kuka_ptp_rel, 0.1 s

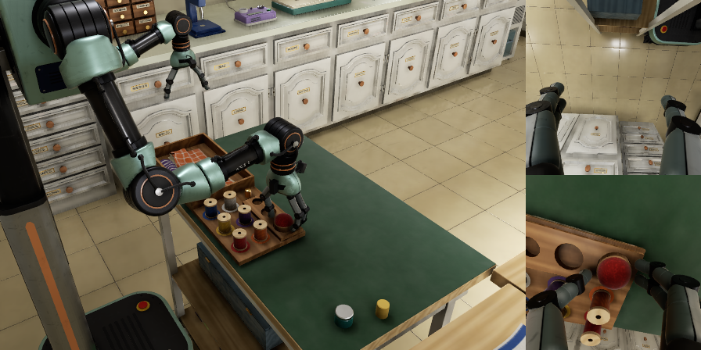R joints 2 27 97 27 -98 74, 427 -378 49, 0 0 -100, 33 -94 0, 57, tips 0 -38 145, 12 36 146, -12 36 146. L joints 18 17 91 17 -109 0, 505 338 114, 0 0 -100, -100 0 0, 126, tips 0 75 145, 12 -74 147, -12 -74 146. Torso joints 824. Base. Camera -117 -1169 827, 44 71 -56, 84 -54 -2

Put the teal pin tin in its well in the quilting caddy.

R: PTP_REL {A1 0.15, A2 0.60, A3 1.10, A4 0.70, A5 -1.08, A6 0.61}
R: GRIP(58.1)
